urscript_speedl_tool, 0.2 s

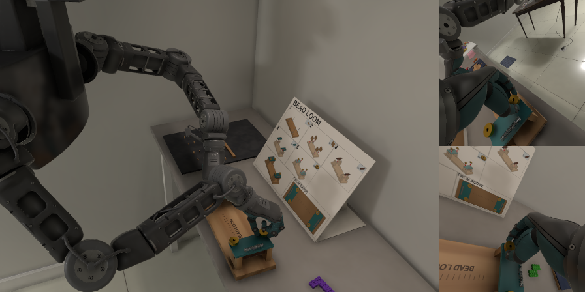R 128 769 717, 1 100 0, 100 -1 2, 18, tips 14 28 124, 24 61 126, 6 61 124, -10 40 60. L -25 767 874, 0 100 1, -2 -1 100, 19, tips 15 -29 124, 24 -63 125, 7 -62 125, -10 -41 59. Base. Camera 866, 0 56 83, 100 0 0

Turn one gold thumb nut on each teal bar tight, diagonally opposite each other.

speedl(in_tool([-0.002, 0.002, 0.000, -0.01, 0.01, 1.63]), a=5) # right
rq_move(246) # right
set_thumb([0.000, 0.000, 0.000]) # right
set_index([0.000, 0.000, 0.000]) # right
set_middle([0.000, 0.000, 0.000]) # right
set_ring([0.000, 0.000, 0.000]) # right
speedl(in_tool([0.000, 0.000, 0.000, 0.02, -0.01, 1.63]), a=5) # left
rq_move(244) # left
set_thumb([0.000, 0.000, 0.000]) # left
set_index([0.000, 0.000, 0.000]) # left
set_middle([0.000, 0.000, 0.000]) # left
set_ring([0.000, 0.000, 0.000]) # left
set_base([0.000, 0.000, 0.00])
